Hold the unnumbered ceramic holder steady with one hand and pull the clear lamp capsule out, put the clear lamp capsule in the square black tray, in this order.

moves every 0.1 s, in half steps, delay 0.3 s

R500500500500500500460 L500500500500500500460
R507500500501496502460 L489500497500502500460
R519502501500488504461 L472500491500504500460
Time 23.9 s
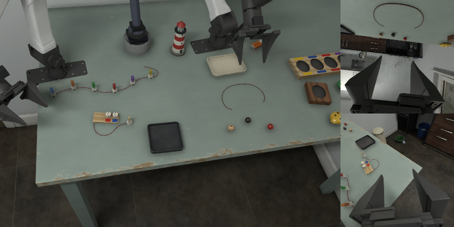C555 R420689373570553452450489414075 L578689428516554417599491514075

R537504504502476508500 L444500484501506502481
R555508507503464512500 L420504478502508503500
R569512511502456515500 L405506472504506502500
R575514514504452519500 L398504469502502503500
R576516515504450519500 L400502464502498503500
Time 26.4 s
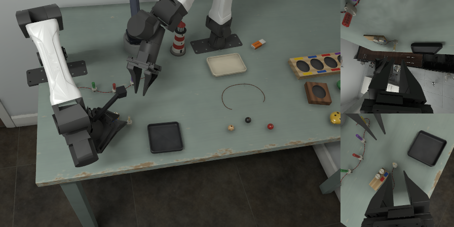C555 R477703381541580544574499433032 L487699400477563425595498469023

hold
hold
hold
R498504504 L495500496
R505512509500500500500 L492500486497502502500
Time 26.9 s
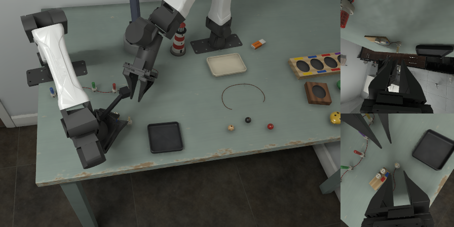C555 R477705383535581547579502438032 L484701397473561425594500466023

R513522513502502499500 L488502475494502501500
R519536521503502498500 L487510466490502503500
R526544520 L486518460486500504500
R527548519502504496500 L486524464484500505500
R527546514 L487526473482500506500
R524540509500504496500 L490518478482500506500
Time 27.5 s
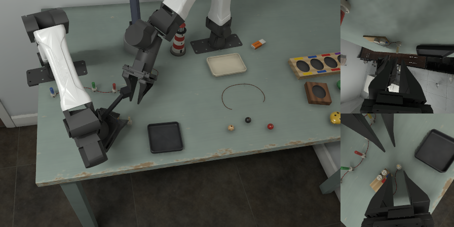C555 R477707385534581549579504439032 L484703395473560425594499466023

R520530502 L492510482
R515520498 L493500483487500505500
R511512496500502496500
hold
hold
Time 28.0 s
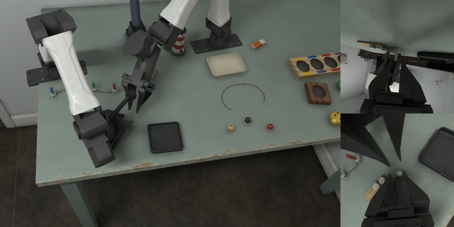C555 R480716390534580550579504439032 L483709392472555421594498466023

hold
hold
R506502499502504499496
R506504499503506501500
R506506499503506501497
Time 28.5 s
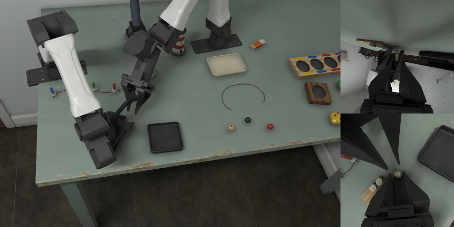C555 R481717389535579550579504439032 L482708391471553420594499466023

R506508499504506502500 L501500495
R506506499503506501496 L498498489
L494498482495498499500
R506502499502504499496 L489498477493498500500
L488500472491496501500
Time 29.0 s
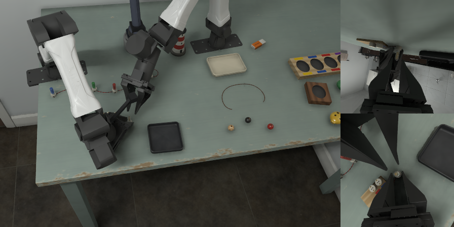C555 R481717389535579550578505437021 L482708391471553420594499466023

R506502499502502499496 L492502475
L494502478491498501500
hold
hold
L498494489
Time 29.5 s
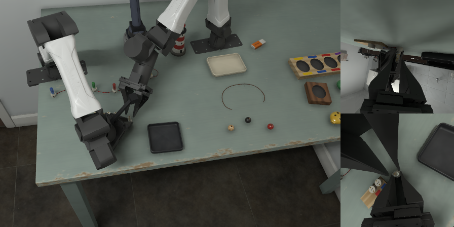C555 R481718389535579550577506437016 L481710388472552419594498467023

hold
R503502498500502500506
hold
hold
hold
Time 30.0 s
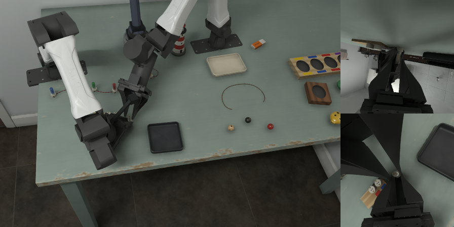C555 R481718389535579550577506437016 L480710387472550418594498467023

hold
R498510497497500502500 L500498496497498499496
R492516495494498506500
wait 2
R492516495
L500498493497500499496
hold
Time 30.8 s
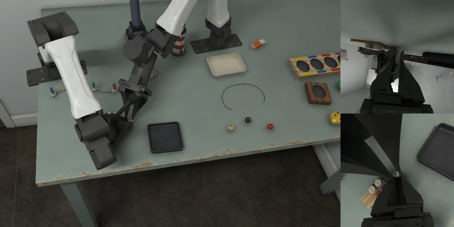C555 R481718389535579550577506437016 L480710387473550418594498467019

L499496494497500499496
hold
L498496497498500501497
hold
hold
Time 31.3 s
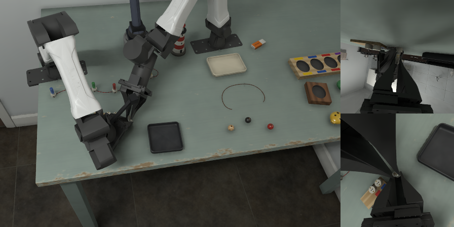C555 R481718389535579550577506437016 L480710387473550418594497467011

hold
L500498496498500501497
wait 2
R490520492492496510500 L496488493495500503500
R487526489490496511500 L492478491494498506500
R485532486488494514500 L489468486491498508500
R482536485486494515500 L486458480488498512500
R479540484484494516500 L486450476485496514500
R478542483482492517500 L482440473481496516500
L481434472480496517500
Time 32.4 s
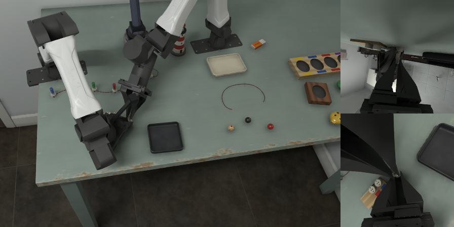C555 R481718389535579550577506437016 L480710387473550418594498467009

R476542484 L481430472
L488432479485496514500
L492438491489498509500
L500458500
hold
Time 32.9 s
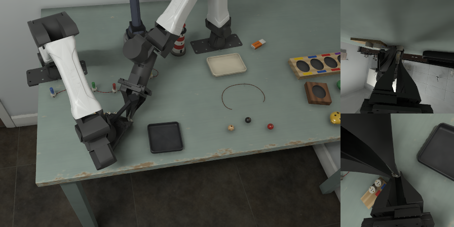C555 R481718389535579550577506437016 L480707386472549417594498467009

L509498504502498496500
hold
hold
R491518493491496508510 L515496510503498498500
R505498501498500501500 L525490515503498498500
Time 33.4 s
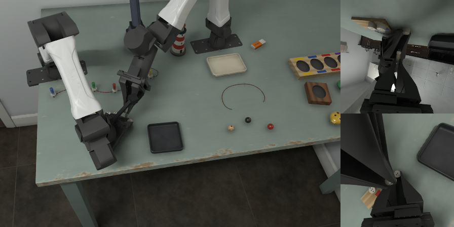C555 R481718389535579550577506437016 L479700385471543415595501468009

R512494500500502496500 L545484522507498496500
R511492498 L565486520510500494500
R505480492 L580496506518500492500
R496466486 L585508491525502488500
R483448475496510498500 L583522475535506484500
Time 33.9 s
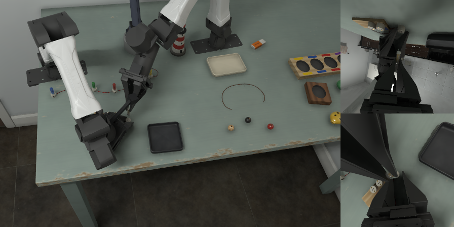C555 R481718390534579551577507437026 L482698387472544415595500469009

R468436473495518499514 L577530466543508479500
R454430469496524500500 L572538465550510478500
R448432468496528500500 L570552473556512474500
R451442468497528502500 L566558486559512474500
R456450473497526502500 L558558496557512475500
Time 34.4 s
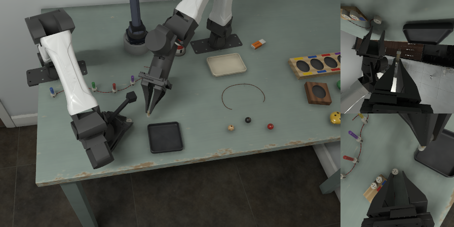C555 R480712386538580547575503434026 L496696381476553419596500472009

R463462480499522503500 L546554508552510478500
R471472487499518503500 L535548516543510482500
R480484493 L525538523533508485500
hold
hold
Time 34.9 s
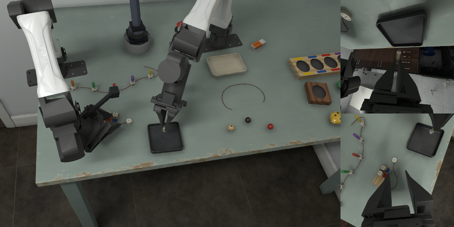C555 R471701379546582535563498422040 L507702371482576437595497469009

hold
L503506510506502499500
hold
hold
L497512506508502498500
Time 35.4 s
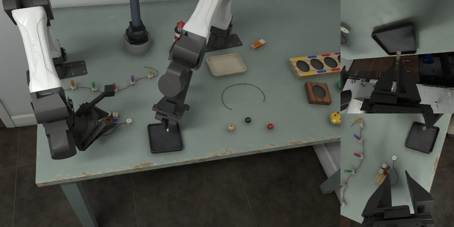C555 R469700378547582534560498420040 L510705373484583446594496467009

L494520506514500496500
L493532509524500493500
L495540512533500490500
L498544517541500487500
L502546522546502487500
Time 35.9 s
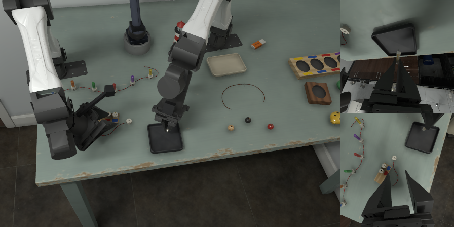C555 R469700378547582534560498420040 L509707373485585449594496466009

L505544527545502485500
L506542529543504486500
L508536530537504488500
L510532529532504491500
L511530531525502492500
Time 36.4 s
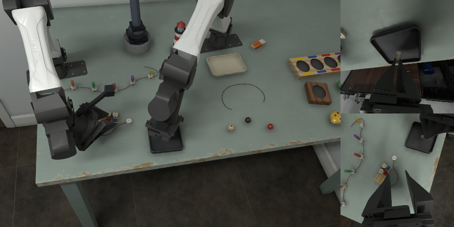C555 R469700378547582534560498420040 L507713371490593465594497465009

hold
L510522533519502493500
hold
L512520532
L510520529518502494500
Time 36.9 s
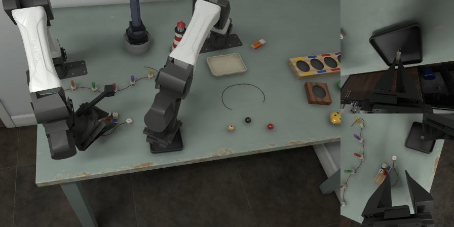C555 R469700378547582534560498420040 L507714370492595471593497464009

L503514512523500491500
L496508498528500488515
L496508498529500490500
L502506511524500490500
L515502538
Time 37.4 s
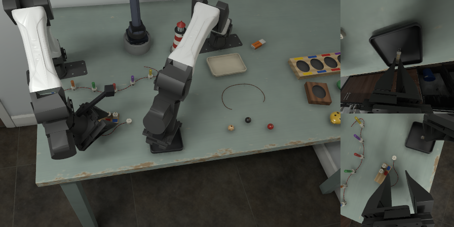C555 R469700378547582534560498420040 L506715368494597475593497464017

L519502544
L516488535510500497500
L513476530498500504500
L514452536479500512500
L508428530457500521516
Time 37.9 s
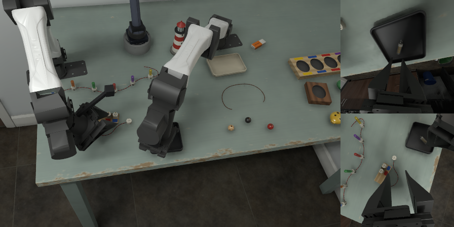C555 R469700378547582534560498420040 L505715367496598482593497464024

L506426526444498526500
L503430521438498529500
L500434512438498529500
L496436505442498527500
L494444497450498522500
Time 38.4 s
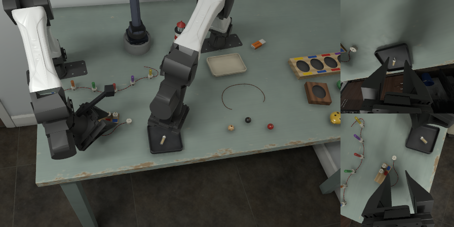C555 R469700378547582534560498420040 L512705383492596473593498464040

L491452493460498519500
L493468492
L494478490482498508500
hold
hold
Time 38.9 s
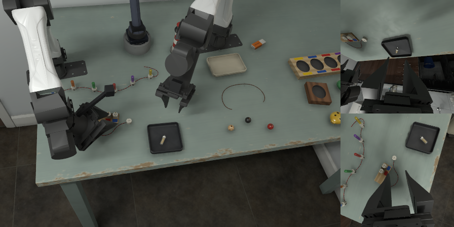C555 R469700378547582534560498420040 L513697387481585450593500464040

hold
hold
hold
hold
hold
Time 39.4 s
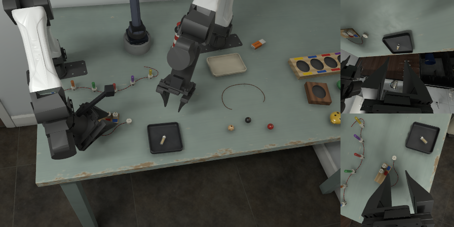C555 R469700378547582534560498420040 L512696386480582447593500464040

hold
hold
hold
hold
hold
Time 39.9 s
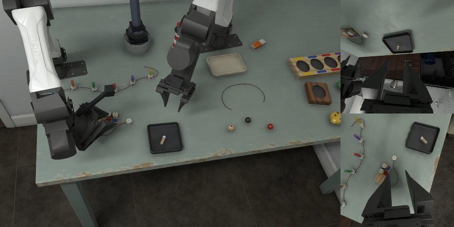C555 R469700378547582534560498420040 L512696386480582447593500464040

hold
hold
hold
hold
hold
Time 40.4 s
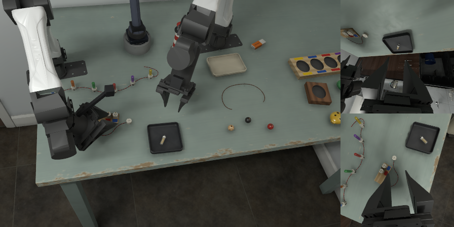C555 R469700378547582534560498420040 L512696386480582447593500464040

done
